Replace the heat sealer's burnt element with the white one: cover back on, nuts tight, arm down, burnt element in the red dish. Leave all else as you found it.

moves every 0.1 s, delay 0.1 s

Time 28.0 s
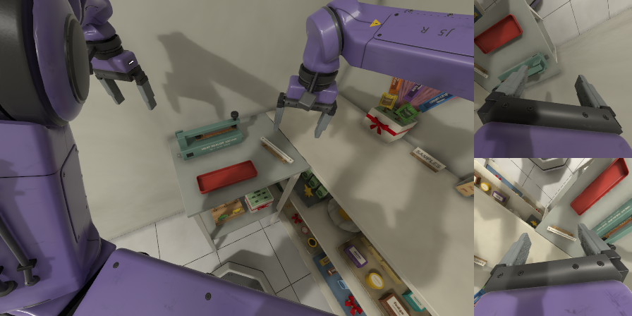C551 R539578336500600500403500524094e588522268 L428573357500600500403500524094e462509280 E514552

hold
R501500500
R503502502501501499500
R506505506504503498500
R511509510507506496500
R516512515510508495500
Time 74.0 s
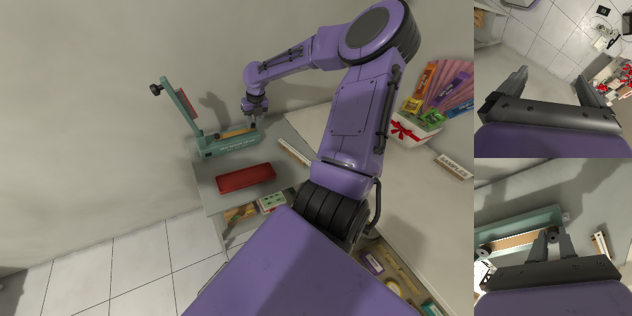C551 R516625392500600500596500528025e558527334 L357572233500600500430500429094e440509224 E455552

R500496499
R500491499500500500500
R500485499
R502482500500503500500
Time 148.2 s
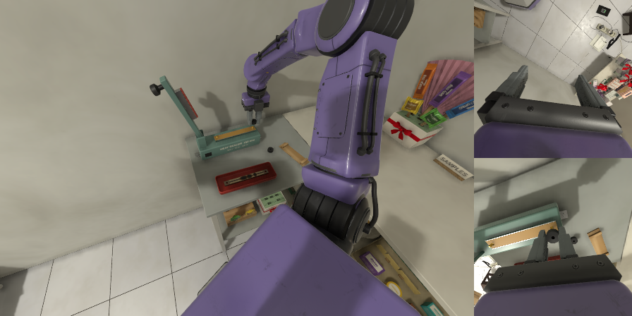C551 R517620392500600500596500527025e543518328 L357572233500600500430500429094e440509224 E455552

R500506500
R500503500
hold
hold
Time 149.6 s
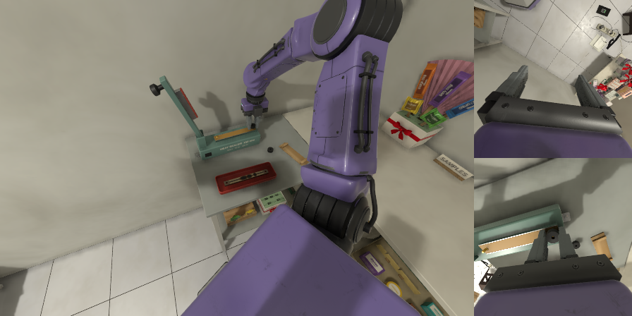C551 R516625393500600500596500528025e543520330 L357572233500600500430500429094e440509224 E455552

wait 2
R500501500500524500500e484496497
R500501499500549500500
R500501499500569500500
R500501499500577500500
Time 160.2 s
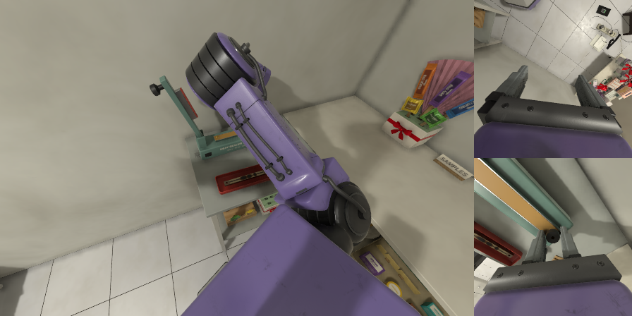C551 R516626392500600500514500599031e494533320 L357572233500600500430500429094e440509224 E455552

R500500500500418500500
R500500500500418500500e512490503
R500499500500418500500
R500499500500418500500
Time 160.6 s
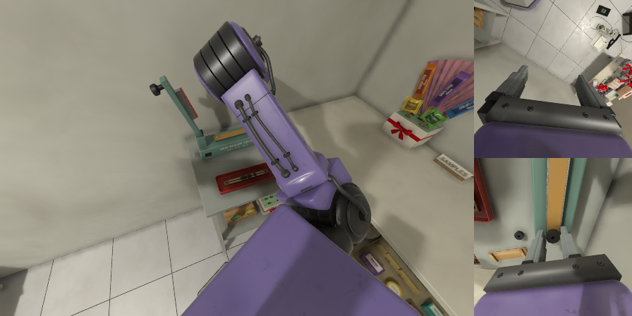C551 R516626393500600500432500574031e498530321 L357572233500600500430500429094e440509224 E455552

R500500500500418500500e515490503
R500500500500418500500
R500500500500419500500
R500499500500419500500e520489504
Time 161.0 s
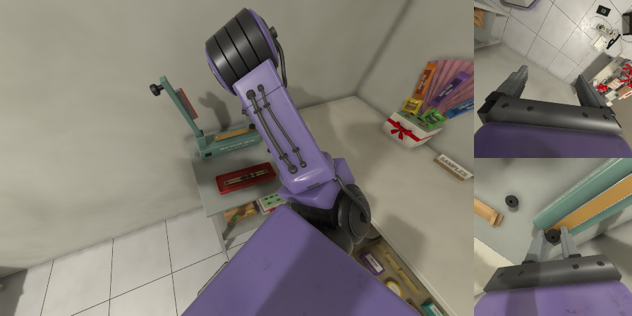C551 R516626393500600500400500494031e503527322 L357572233500600500430500429094e440509224 E455552

R500499500500419500500
R500500500500418500500
R500500500500418500500e525489505
R500500500500418500500
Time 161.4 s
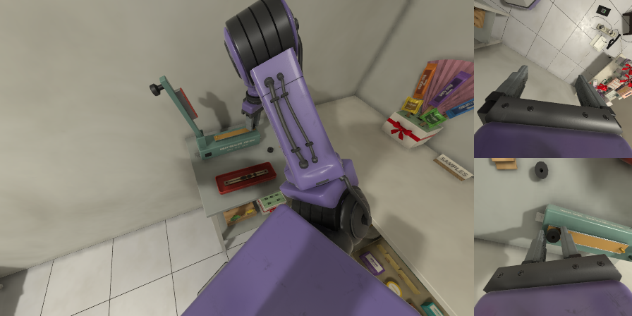C551 R516626393500600500441500419031e510523324 L357572233500600500430500429094e440509224 E455552

R500500500500419500500
R500500500500419500500e530492505
R500499500500419500500
R500499500500419500500
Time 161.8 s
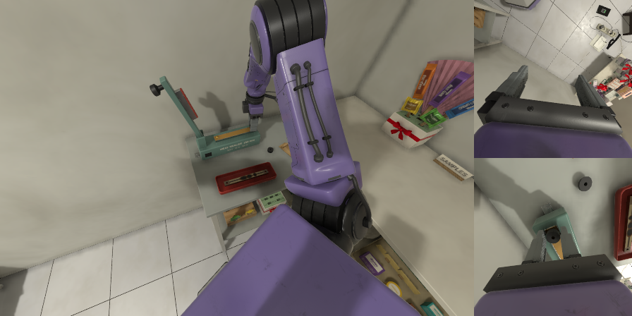C551 R516626392500600500525500403031e519520326 L357573233500600500430500429094e440509224 E455552

R500499500500419501500e535496506
R500500500500419501500
R500500500500418501500
R500500500500422500500
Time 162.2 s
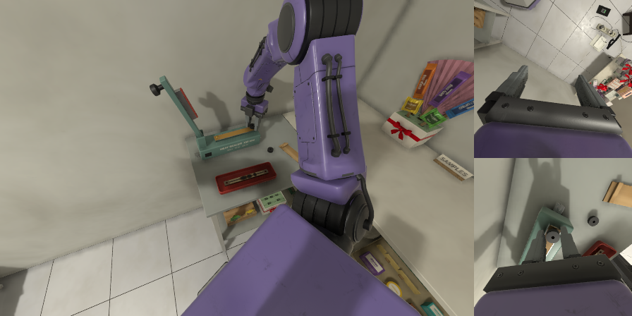C551 R516626392500600500590500457031e529519328 L357572233500600500430500429094e440509224 E455552

R500500500501443500500
R500500500501467500500
hold
hold
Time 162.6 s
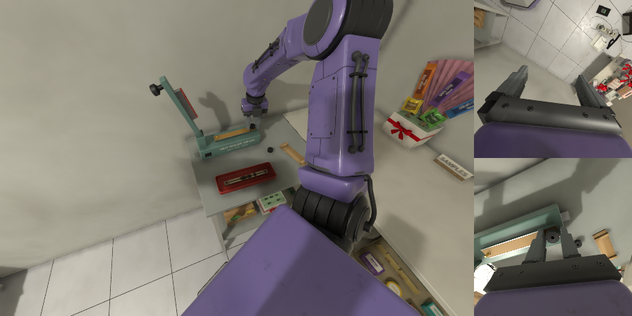C551 R516626392500600500597500524031e539520330 L357572233500600500430500429094e440509224 E455552

hold
hold
R500500500499525500485e485498497
R500500500500549500500
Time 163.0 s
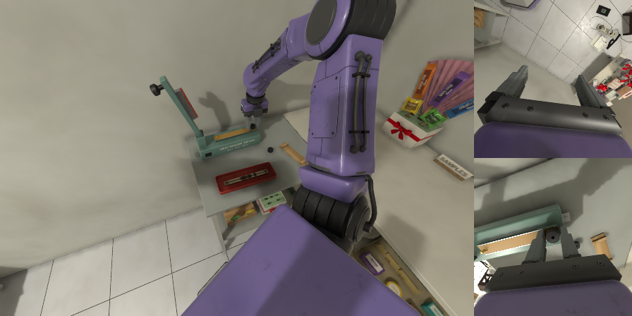C551 R516626392500600501596500528031e540520330 L357572233500600500430500429094e440509224 E455552

R500500500500569500500
R500499500500577500500
R500500500500580500500e460501492
R500500500500581500500
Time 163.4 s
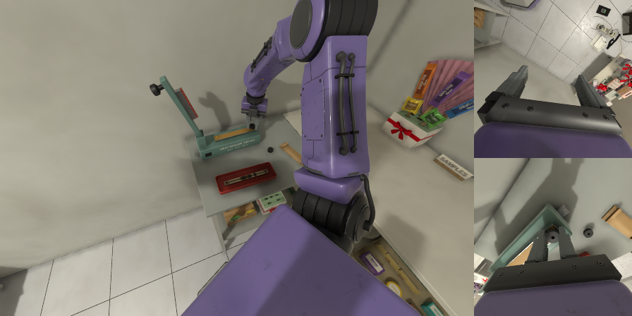C551 R516626392500600500595500469024e532519328 L357572233500600500430500429094e440509224 E455552

R500500500500582499500
R500500500500582499500
R500500500500581499500e465508493
R500500500500581499500
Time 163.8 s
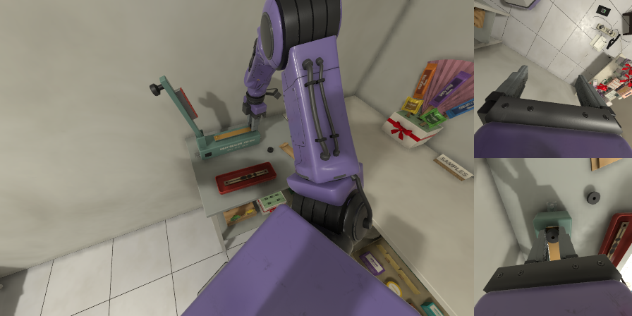C551 R516626392499600500536500407024e520520326 L357572233500600500430500429094e440509224 E455552

R500500500500581499500
R500500500500581500500e470512495
R500500500500581500500
R500500500500581500500
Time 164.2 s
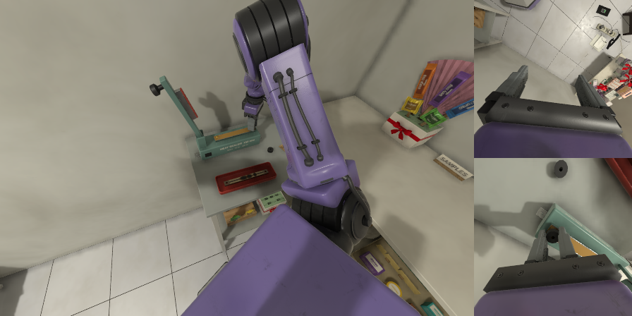C551 R516626392500600500451500413024e511523324 L357572233500600500430500429094e440509224 E455552

R500500500500582500500e477513496
R500500500500582500500
R500500500500582500500
R500500500500581500500e483513497
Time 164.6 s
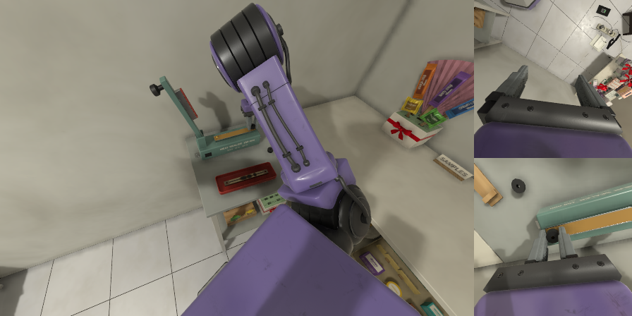C551 R516626392500600500402500482024e503527322 L357573233500600500430500429094e440509224 E455552

R500500500500581500500
R500500500500581500500e484513497
R500500500500582500500
R500500500500582500500
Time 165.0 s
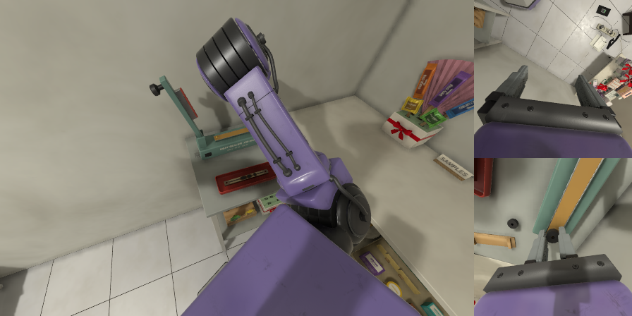C551 R516626392500600500423500564024e498530321 L357572233500600500430500429094e440509224 E455552

R500500500500582500500e489510498
R500500500500581500500
R500500500500581500500e489510498
R500500500500577500500
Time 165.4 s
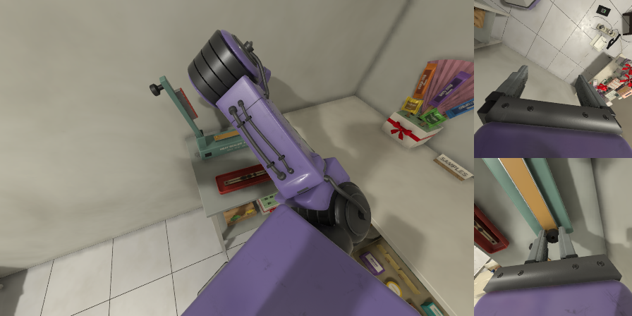C551 R516626392500600500501500600024e495533321 L357572233500600500430500429094e440509224 E455552

R500500500500557500500
R500499500500534500500
hold
hold
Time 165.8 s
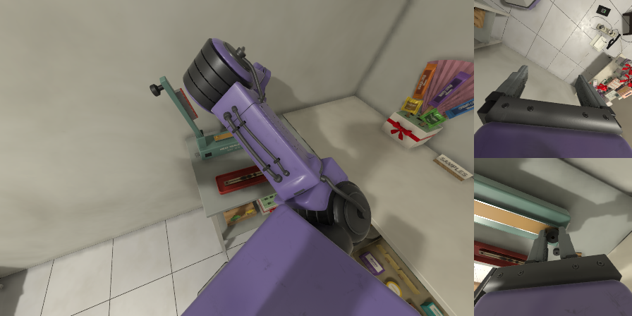C551 R516626392500600500564500577024e493535320 L357573233500600500430500429094e440509224 E455552

hold
hold
R500499500500476500510e501500500
R500499500500451500507
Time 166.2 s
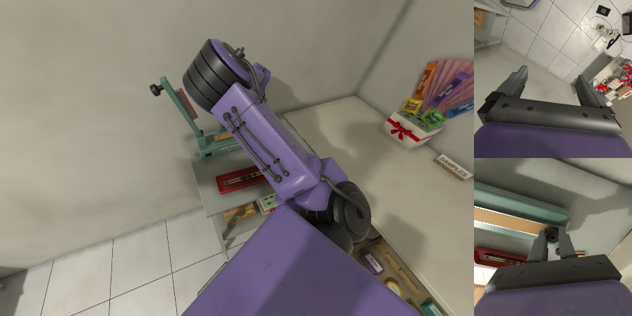C551 R516626392500600500567500574024e492535320 L357573233500600500430500429094e440509224 E455552

R500500500499431500500
R500500500499423500500e508493502
R500500500500420500500
R500500500500419500500
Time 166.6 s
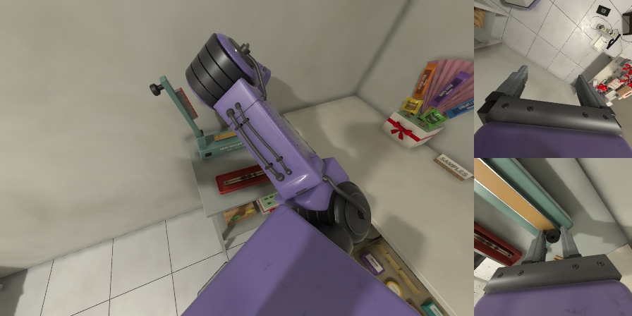C551 R516626393500600500514500599031e494533321 L357572233500600500430500429094e440509224 E455552

R500500500500418500500e510491502
R500500499500418500500
R500500500500418500500e511491502
R500500500500418500500
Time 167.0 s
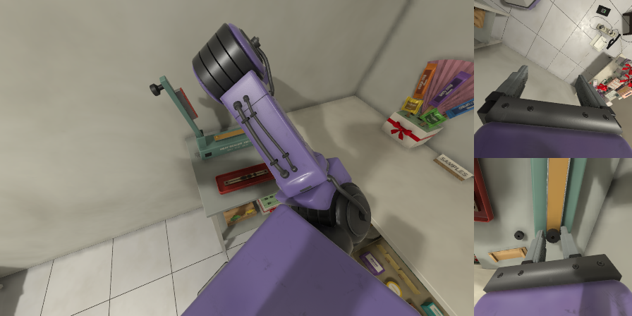C551 R517626393500600500432500574031e497531321 L357572233500600500430500429094e440509224 E455552

R500500500500419500500
R500500500500419500500e516489503
R500500500500419500500
R500499500500418500500
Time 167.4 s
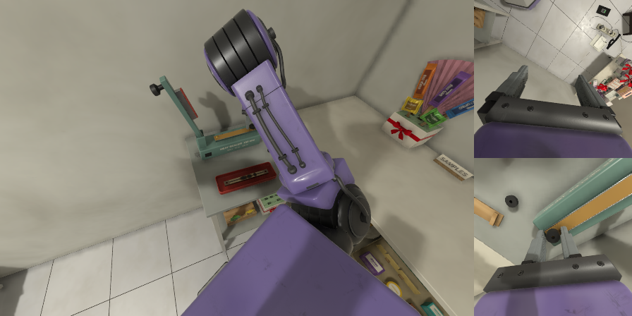C551 R516626393500600500400500495031e502527322 L357572233500600500430500429094e440509224 E455552

R500500500500418500500e521489504
R500499500500418500500
R500500500500418500500
R500500500500419500500e526490505
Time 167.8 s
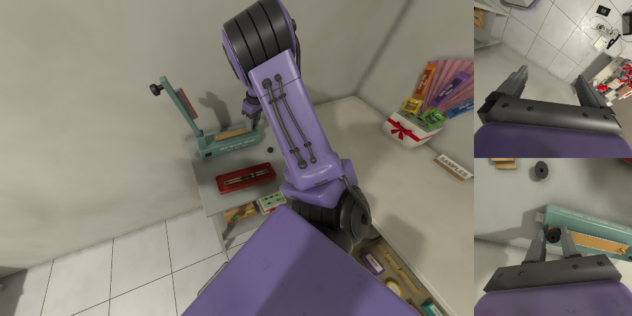C551 R516626393500600500441500419031e509524324 L357572233500600500430500429094e440509224 E455552

R500499500500419500500
R500499500500419500500
R500499500500418500500e531492506
R499500500500418500500
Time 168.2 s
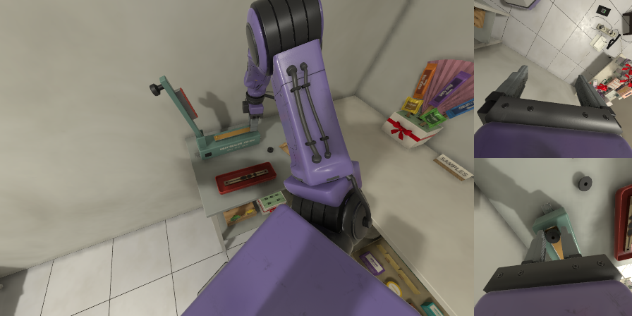C551 R517626392500600500524500403031e518521325 L357572233500600500430500429094e440509224 E455552

R499500500500419500500
R500500500500419500500e536498507
R500500500500419501500
R500499500500423501500
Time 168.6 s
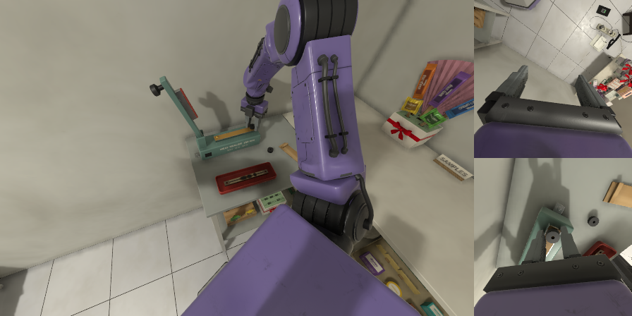C551 R516626392501600500591499457031e528519328 L357573233500600500430500429094e440509224 E455552

R500499500500443501500e526502505
hold
R500500500500486500500
hold
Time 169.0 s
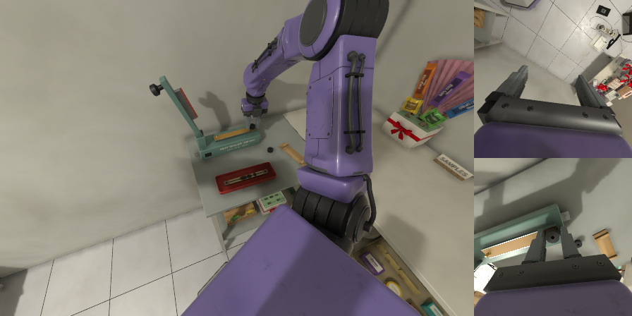C551 R516626392500600500597500524031e537519330 L357572233500600500430500429094e440509224 E455552

hold
R500500500
R500500500500504500485
R500500500500524500500
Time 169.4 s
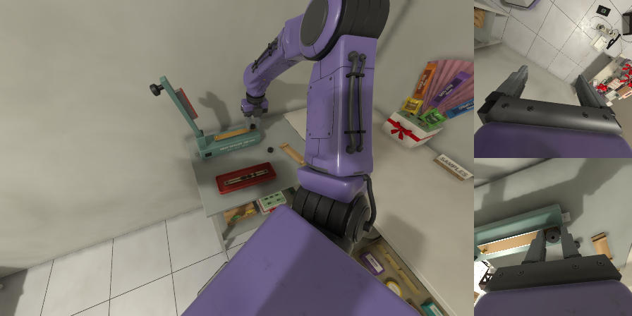C551 R516626392500600500596500528031e538520330 L357572233500600500430500429094e440509224 E455552

R500500500500548500500
R500500500500567500500
R500500500500577499500
R500500500500580499500e461501492
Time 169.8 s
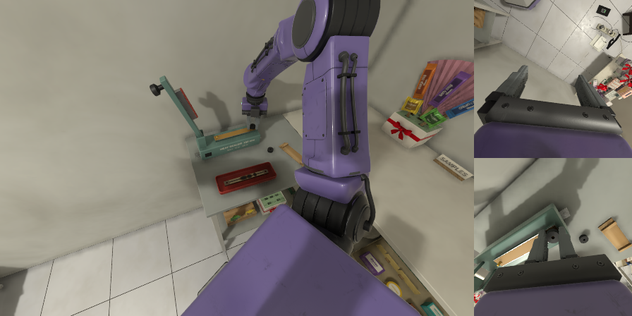C551 R516626392500600500599500490024e533519329 L357572233500600500430500429094e440509224 E455552

R500500500500581499490
R500500500500581499500
R500500500500581499500e463508492
R500500500500581499500
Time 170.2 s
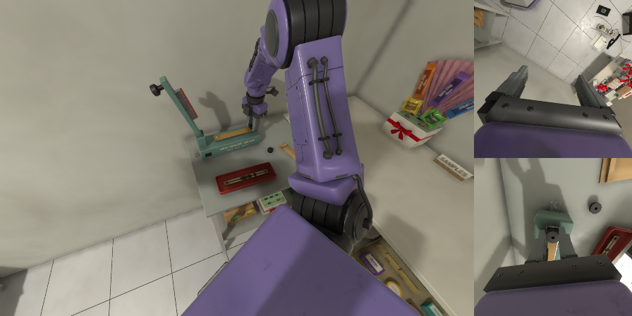C551 R516626392499600500556500417024e522520326 L357573233500600500430500429094e440509224 E455552

R500500500500581499500
R500500500500581499500e468512494
R500500500500581499500
R500500500499582499500
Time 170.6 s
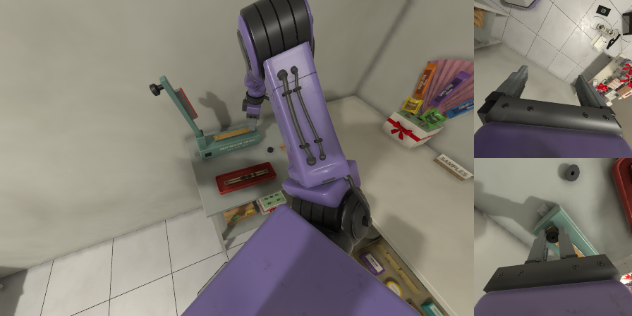C551 R516626392500600500472500404024e512522324 L357572233500600500430500429094e440509224 E455552

R500500500499582500500e476513496
R500500500500582500500
R500500500500581500500
R500500500500581500500e481513497
